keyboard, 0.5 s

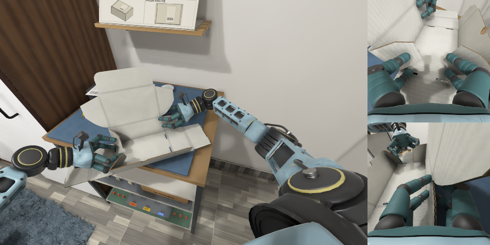R -87 441 476, -91 30 -29, -28 9 96, 0, tips 19 0 128, 19 12 130, -19 8 129, -19 -4 130. L -242 458 337, 73 47 50, 56 2 -83, 64, tips 18 39 124, 19 -41 125, -19 -41 125, -19 40 125. Base. Head -33 43. Camera 506, 0 68 73, 100 0 0

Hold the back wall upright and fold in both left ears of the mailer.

R> thumb 0 0 1 middle 0 0 -1 ring 0 0 -1 L> d3 w1 thumb 0 1 1 ring 0 2 0
